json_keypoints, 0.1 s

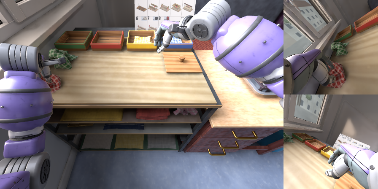R 667 -67 178, 24 32 -92, 93 21 31, 20, tips 15 29 125, 21 65 125, 4 64 125, -13 65 122. L 582 390 91, 14 22 -97, -80 -55 -24, 22, tips 13 -28 124, 23 -66 126, 3 -65 126, -13 -65 122. Base. Head 0 50. Camera 196 0 435, 64 0 -77, 0 -100 0
{"right": {"points": [638.1, -104.9, 288.0, 648.1, -71.0, 171.6, 685.6, -62.7, 184.3], "thumb": [14.9, 29.0, 124.6], "index": [20.9, 64.6, 125.2], "middle": [4.1, 64.3, 125.2], "ring": [-12.9, 64.7, 122.1]}, "left": {"points": [565.5, 363.0, 207.2, 565.0, 378.1, 86.3, 598.9, 401.5, 96.5], "thumb": [13.0, -27.9, 123.5], "index": [23.4, -65.7, 126.2], "middle": [3.0, -65.0, 125.8], "ring": [-12.8, -64.6, 121.9]}, "base": [0.0, 0.0, 0.000], "head": [0.002, 0.872]}

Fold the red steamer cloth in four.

{"right": {"points": [638.1, -105.0, 288.0, 648.3, -71.0, 171.6, 685.5, -62.8, 184.2], "thumb": [15.1, 29.0, 124.6], "index": [20.9, 64.7, 125.2], "middle": [4.2, 64.4, 125.1], "ring": [-12.9, 64.8, 122.0]}, "left": {"points": [572.8, 373.4, 202.0, 567.4, 384.6, 80.8, 601.6, 407.4, 88.6], "thumb": [13.8, -28.5, 124.0], "index": [22.8, -64.9, 125.4], "middle": [3.0, -65.4, 126.2], "ring": [-12.8, -64.4, 121.9]}, "base": [0.1, 0.0, 0.000], "head": [0.001, 0.872]}
